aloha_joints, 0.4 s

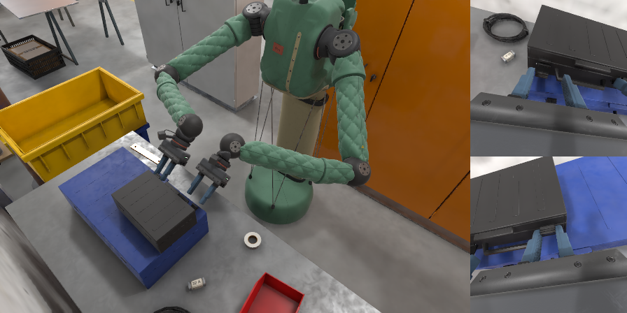R joints 71 20 -71 90 -156 80 67, 976 42 189, 78 -2 -62, -3 -100 0, 26. L joints 52 37 -47 104 -159 70 47, 956 211 194, 85 -2 -52, -2 -100 0, 50. Torso joints 846. Camera 1325 708 1021, -52 -46 -72, -66 75 0
[0.905, 0.651, -0.818, 1.809, -2.783, 1.224, 0.829, 0.45, 1.237, 0.341, -1.240, 1.575, -2.721, 1.397, 1.162, 0.24, 0.846]

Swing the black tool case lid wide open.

[0.985, 0.603, -0.821, 1.777, -2.682, 1.346, 0.793, 0.63, 1.333, 0.389, -1.480, 1.632, -2.872, 1.292, 1.415, 0.18, 0.847]
